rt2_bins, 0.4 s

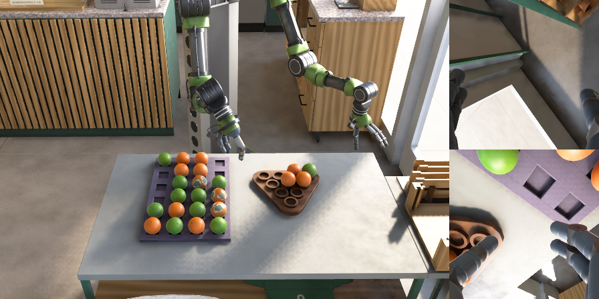R 534 -392 865, 7 14 -99, -100 -4 -7, 60, tips 0 -39 145, 12 38 147, -12 38 147. L 687 221 704, 57 0 -82, -82 0 -57, 126, tips 0 75 145, 12 -74 147, -12 -74 147. Camera 1500 -1181 1781, -64 50 -59, 62 79 -1

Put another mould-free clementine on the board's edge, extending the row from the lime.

0 69 99 122 111 135 120 134 128 128 128 128 128 128 128 128 128 128 128 128 128 128 128 0 128 128 128 128 128 128 128 128 128
